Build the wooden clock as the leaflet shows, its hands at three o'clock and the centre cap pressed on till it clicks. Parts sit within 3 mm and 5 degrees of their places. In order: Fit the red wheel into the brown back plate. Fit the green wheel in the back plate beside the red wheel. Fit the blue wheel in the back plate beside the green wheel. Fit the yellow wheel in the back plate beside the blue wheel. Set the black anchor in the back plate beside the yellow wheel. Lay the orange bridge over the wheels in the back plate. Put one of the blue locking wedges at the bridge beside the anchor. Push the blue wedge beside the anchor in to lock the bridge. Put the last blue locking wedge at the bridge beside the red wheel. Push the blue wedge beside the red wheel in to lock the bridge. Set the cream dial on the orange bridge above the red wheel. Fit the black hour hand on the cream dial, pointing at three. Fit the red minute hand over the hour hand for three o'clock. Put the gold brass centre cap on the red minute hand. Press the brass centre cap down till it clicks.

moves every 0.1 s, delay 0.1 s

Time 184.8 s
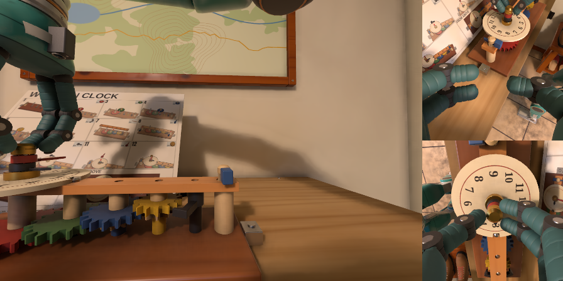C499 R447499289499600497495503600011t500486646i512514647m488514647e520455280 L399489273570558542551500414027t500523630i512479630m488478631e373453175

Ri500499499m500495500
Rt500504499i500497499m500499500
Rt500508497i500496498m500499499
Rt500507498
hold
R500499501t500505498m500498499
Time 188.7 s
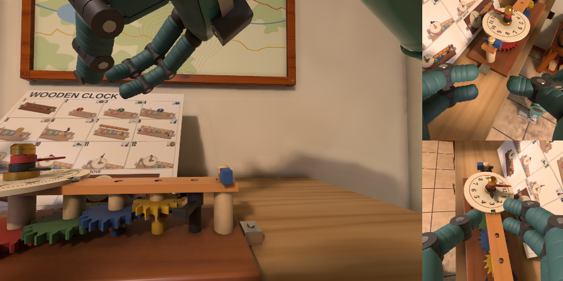C499 R477483283420557519506477597022t500480645i512519647m488519647e592475288 L399489273570558542551500414027t500523630i512479630m488478631e373453175

hold
hold
hold
hold
hold
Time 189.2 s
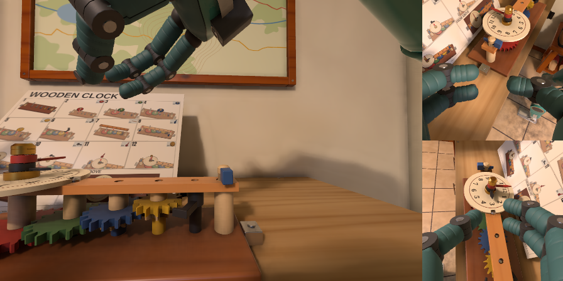C499 R477483283420557518506477597022t500480645i512519647m488519647e592475288 L399489273570558542551500414027t500523630i512479630m488478631e373453175

hold
hold
hold
hold
hold
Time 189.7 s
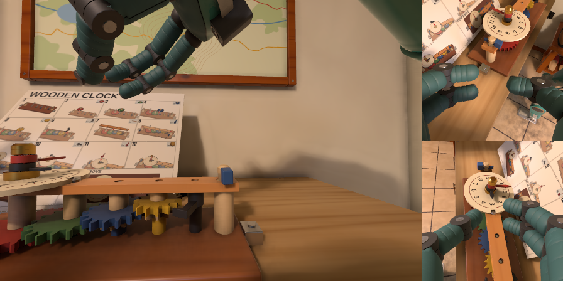C499 R477483283420557518506477597022t500480645i512519647m488519647e592475288 L399489273570558542551500414027t500523630i512479630m488478631e373453175

done
